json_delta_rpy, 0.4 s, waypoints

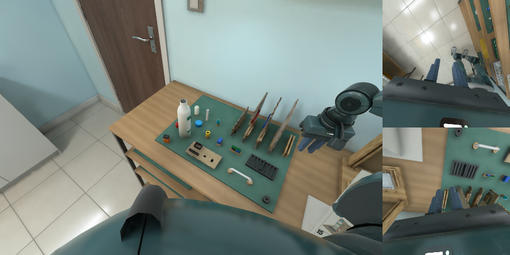R 333 -448 187, 4 1 -100, 42 91 3, 20. L 308 350 415, 0 0 -100, 0 -100 0, 31. Base. Head -12 48. Camera 106 -16 634, 65 -14 -74, -21 -98 0

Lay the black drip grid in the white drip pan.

{"right": {"position": {"x": 31.8, "y": 54.3, "z": -26.5}, "rotation": {"roll": -0.5, "pitch": 1.9, "yaw": -17.2}}, "left": {"position": {"x": 0.2, "y": 0.0, "z": 0.0}}, "base": {"forward": -0.1, "left": -0.1, "turn_left": 0.0}}
